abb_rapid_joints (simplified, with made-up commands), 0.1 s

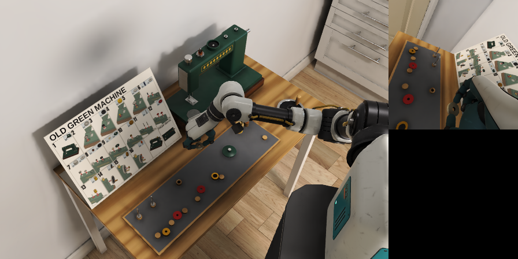R joints -2 38 107 54 -67 -24, 425 -340 145, 0 0 -100, 84 54 0, 11, tips 17 28 106, 18 65 107, 6 44 68, -10 41 61, -21 40 55. Torso joints 427. Base. Camera 261 391 1222, 15 -59 -80, -97 -24 0
MoveAbsJ [-1.8,38.4,107.3,53.6,-67.1,-23.6], v10, fine, tool0;
g_MoveTo 11.4;
Set_thumb [17.3,27.8,106.4];
Set_index [17.6,64.8,107.3];
Set_middle [6.4,43.7,68.3];
Set_ring [-9.6,41.1,60.7];
Set_little [-21.1,40.2,55.2];
Set_torso [426.6];
Set_base [0.0,0.0,0.0];

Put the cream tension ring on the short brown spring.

MoveAbsJ [-3.2,48.5,107.4,56.9,-61.7,-12.8], v500, fine, tool0;
g_MoveTo 9.6;
Set_thumb [17.2,28.7,105.9];
Set_index [17.8,62.7,106.6];
Set_middle [6.4,43.7,68.9];
Set_ring [-9.7,41.3,60.4];
Set_little [-20.8,40.2,55.3];
